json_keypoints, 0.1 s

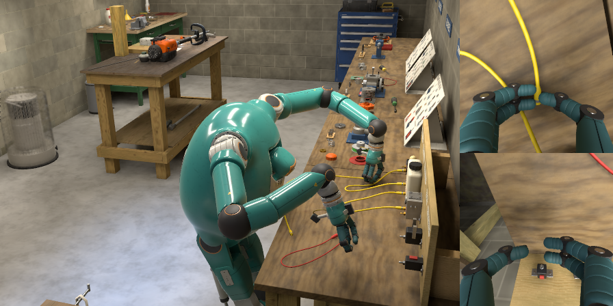R 438 -346 104, 41 -10 -90, 2 99 -10, 21, tips 0 -20 129, 12 18 130, -12 18 130. L 464 324 8, 0 0 -100, 49 87 0, 3, tips 0 12 130, 12 -8 131, -12 -8 131. Base. Camera 520 -1679 954, -30 88 -38, 95 31 -3
{"right": {"points": [388.5, -334.2, 212.8, 437.7, -366.3, 106.2, 438.7, -325.9, 102.2], "thumb": [0.0, -19.5, 129.2], "index": [11.5, 18.1, 130.1], "middle": [-11.5, 18.1, 130.1]}, "left": {"points": [463.6, 324.6, 127.9, 469.3, 334.2, 7.9, 458.2, 314.2, 8.0], "thumb": [0.0, 12.0, 129.7], "index": [11.5, -8.2, 131.5], "middle": [-11.5, -7.8, 130.8]}, "base": [0.0, 0.0, 0.000]}

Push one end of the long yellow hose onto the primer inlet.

{"right": {"points": [388.5, -334.2, 212.8, 437.8, -366.4, 106.3, 438.7, -325.7, 102.3], "thumb": [0.0, -19.7, 129.3], "index": [11.5, 18.4, 130.2], "middle": [-11.5, 18.4, 130.2]}, "left": {"points": [463.2, 323.6, 120.7, 468.2, 332.6, 0.7, 458.4, 315.1, 0.7], "thumb": [0.0, -2.1, 120.5], "index": [11.5, 4.7, 123.5], "middle": [-11.5, 4.1, 123.7]}}
